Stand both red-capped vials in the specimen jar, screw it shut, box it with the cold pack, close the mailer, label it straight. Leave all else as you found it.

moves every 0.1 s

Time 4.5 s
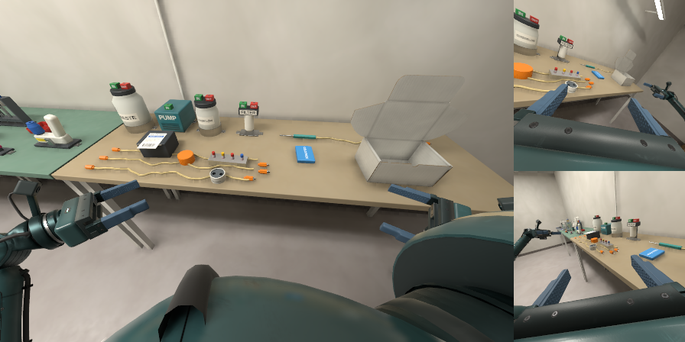C543 R569579310418507557556492582110e587591210 L429576317576508565565474428110e408609220 E483543

hold
R500498500 L500498500
R500492500e500492500 L500492500e500492500
R500485500e500484500 L500484500e500484500
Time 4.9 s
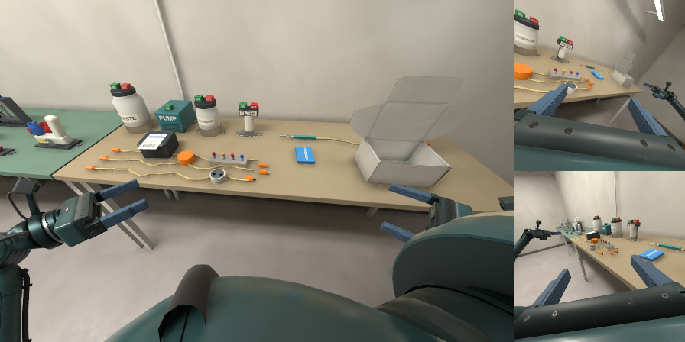C543 R569579310418507557556492582110e588592210 L429575317576508565565474428110e408610220 E483543

R500478500e500478500 L500478500e500478500
R500474500e501477500 L500474500e498477502
R500473500e502477500 L500474500e498477502
R500477500e501478500 L500477500e499478501
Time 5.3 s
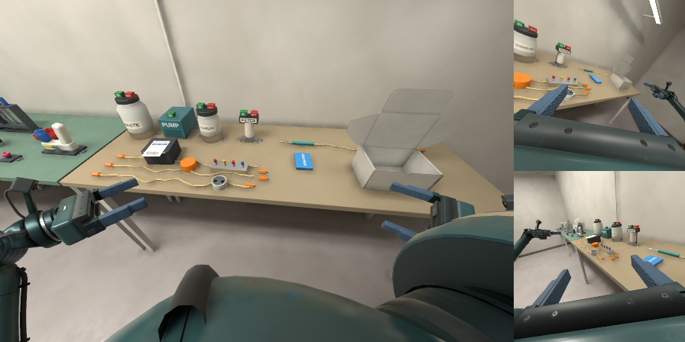C543 R569577310418507557556492582110e588591210 L429574317576508565565474428110e408610220 E483543

R500480500e499479500 L500479500e500479500
R500479500e499479500 L500479500e500479500
R500479500e499479500 L500480500e501479500
R500479500e500478500 L500479500e500478500
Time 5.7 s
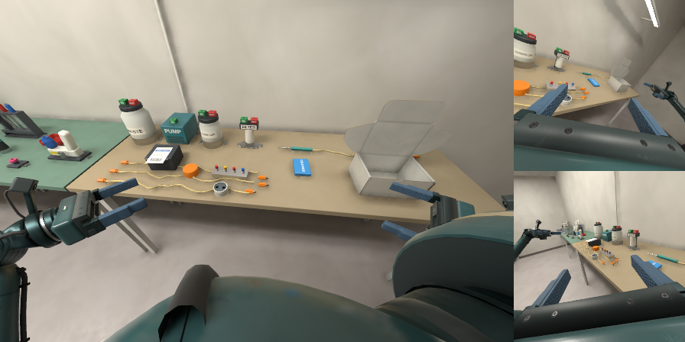C543 R569578310418507557556492582110e588591210 L429574317576508565565474428110e408610220 E483543

R500479500e500479500 L500478500e500479500
R500480500e500479500 L500479500e500479500
R500484500e498480500 L500484500e503480498
R500492500e498487500 L500492500e503486497
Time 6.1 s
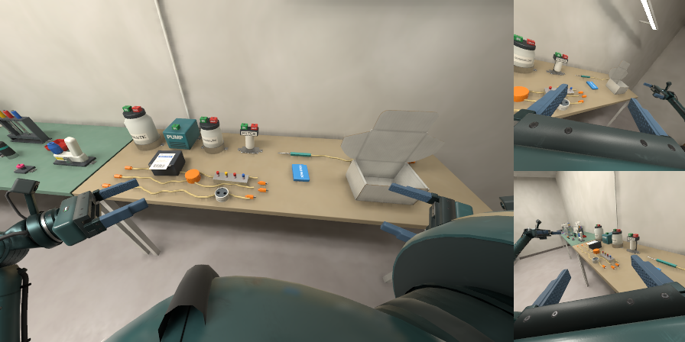C543 R569578310418507557556492582110e588590210 L429575317576508565565474428110e408609220 E483543

hold
R500500500
L500500500
hold
hold
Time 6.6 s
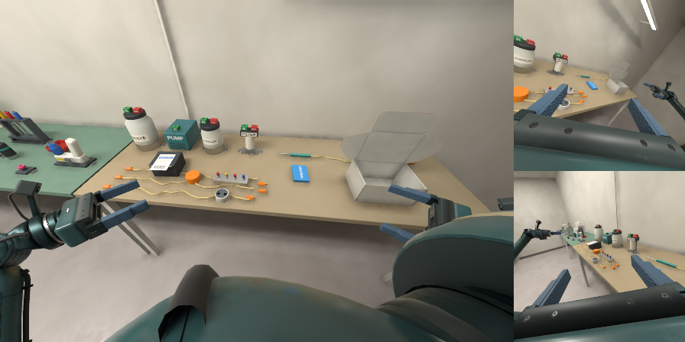C543 R569579310418507557556492582110e587591210 L429576317576508565565474428110e408609219 E483543

E512501
E535504
E558507
E566507
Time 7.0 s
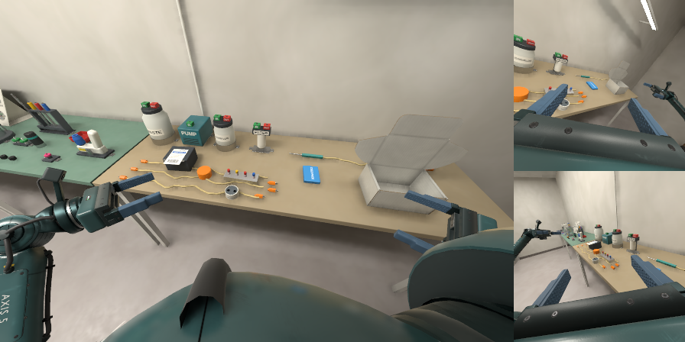C544 R577579301425507565565492576110e585590200 L438576324582508556556474422110e407609229 E490544

E551506
hold
hold
hold
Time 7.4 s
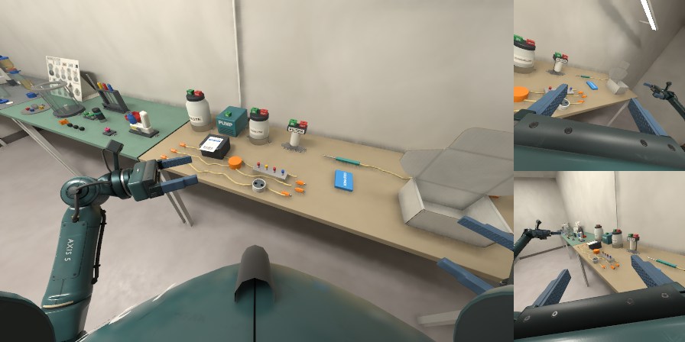C545 R588579286437507577577492563110e578590185 L455575332591508541542474413110e408609245 E500545

hold
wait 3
R500501501
R498502503500500501500
R496504506499499503500
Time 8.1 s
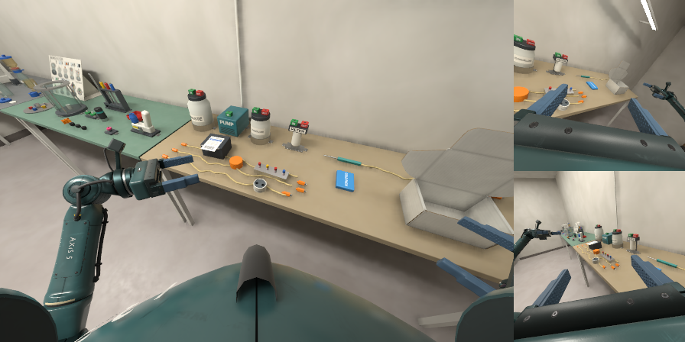C545 R587579287437506577577493563110e578590185 L456575333591508541542474413110e409609245 E500545

R493507509498499504500e500507508
R491509513497499505500e499511511
R487512517497498506500e498513514
R483513521496497507500e499513517
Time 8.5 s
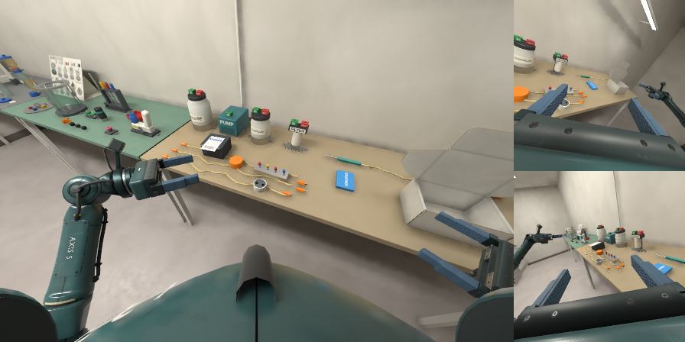C545 R583583293435504575576502565110e577594189 L456575333591508541542474413110e409609245 E500545

R479515524496496508500e499514519
R474515527495495509500e499516522
R469515530494494509500e499518526
R464513532494493508500e498517528
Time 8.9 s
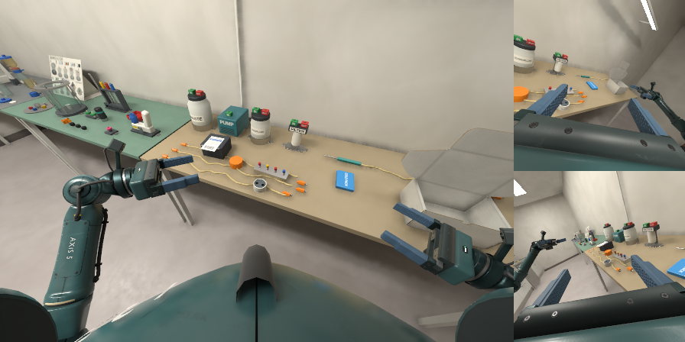C545 R571590305428501570569517571110e577601199 L456575333591508541542474413110e409609245 E500545

R458512533493492508500e498516531
R452510534493491507500e497516534
R446508534493490506500e497516537
R441505533493489504500e497514539
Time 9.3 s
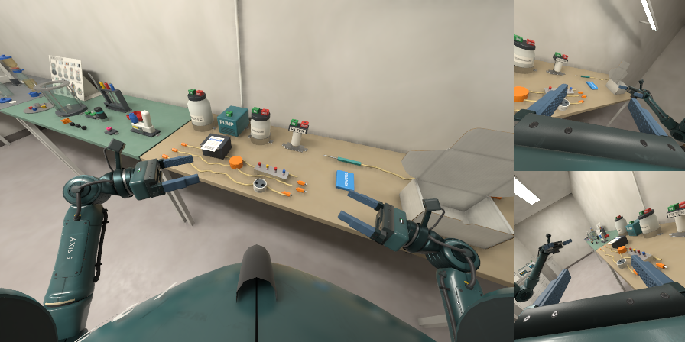C545 R550593319419499559556530577110e576608213 L456575333591508541542474413110e409609245 E500545

R436502530493488502500e497511541
R434500527493488500500
R431498523494488498500
R430497518495488496500
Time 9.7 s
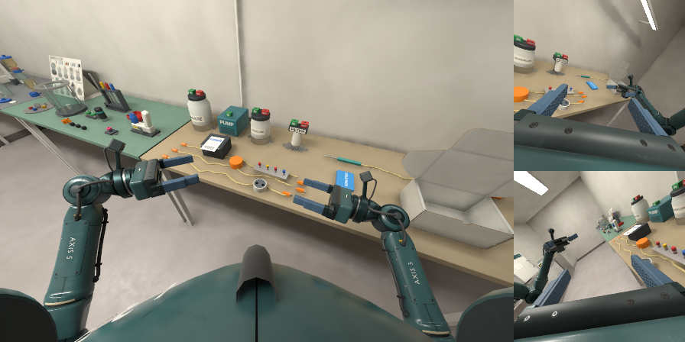C545 R522593330410505544542537583110e575612232 L456575333591508541542474413110e409609245 E500545

R431496512496488495500e496501544
R432497507497489493500e497498544
R436499503498490491500e498495543
R439499499499490489500e497492543
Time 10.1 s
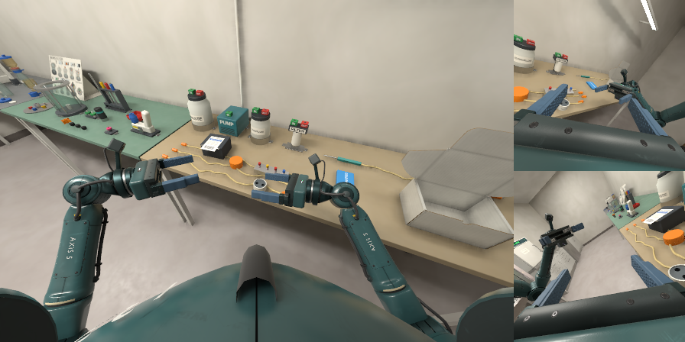C545 R494592333405516528532536587110e573611250 L456575333591508541542474413110e409609245 E500545

R444502496501491488500e497489542
R449504493502492487500e497488539
R455507492503494487500e498487537
R461509492504495488500e498485534
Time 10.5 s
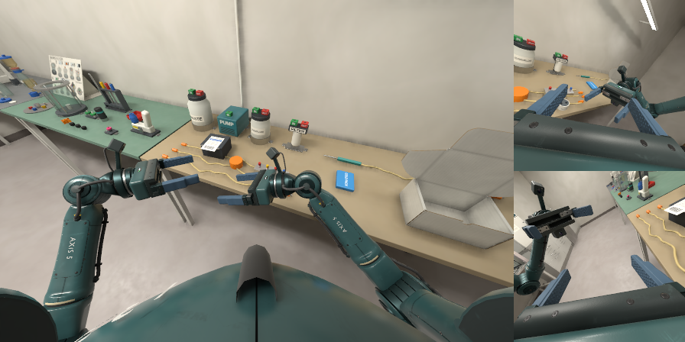C545 R475594330407531520529529591110e572606267 L456575333591508541542474413110e409609245 E500545

R467511492505496488500e498484531
R472512492506496488500e498484529
R478512493506497489500e499484526
R483513495506497490500e499484523
